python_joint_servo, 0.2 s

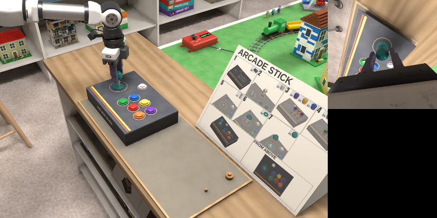R joints -56 108 100 89 72 81 -154, 787 120 115, 0 0 -100, 82 57 0, 41. Torso joints 579. Camera 252 -716 773, 51 57 -64, 74 -67 0
arm.servo_j([-0.984, 1.883, 1.744, 1.555, 1.255, 1.410, -2.692])
arm.gripper.move(0.041)
torso.move(0.579)

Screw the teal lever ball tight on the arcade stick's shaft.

arm.gripper.move(0.001)
